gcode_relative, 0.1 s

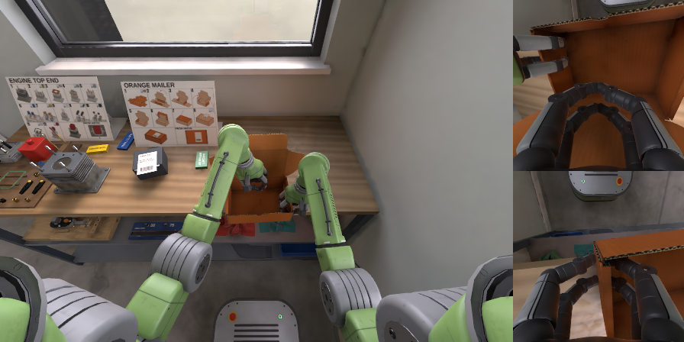R 459 -128 884, 1 14 -99, 2 99 14, 4, tips 18 -9 142, 18 12 143, -18 14 144, -18 -5 143. L 518 -7 961, 9 -27 -96, 4 96 -27, 0, tips 18 3 145, 18 -6 145, -18 -5 145, -18 4 145. Base. Head 0 52. Camera 106 0 1565, 62 0 -79, 0 -100 0

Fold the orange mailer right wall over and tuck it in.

T1 G91 G1 X0.4 Y-0.1 Z-0.2 A0.0 B0.0 C0.0 S0.0
T1 M100 (thumb) 0.0 1.4 -0.5
T1 M100 (middle) 0.0 -1.0 -0.7
T1 M100 (ring) 0.0 1.2 -1.2
T2 G91 G1 X4.3 Y-23.4 Z-0.6 A-6.4 B0.4 C0.0 S0.3
T2 M100 (thumb) 0.3 2.7 2.6
T2 M100 (index) 0.0 -3.4 4.7
T2 M100 (middle) 0.0 -3.0 4.0
T2 M100 (ring) 0.0 3.5 5.1
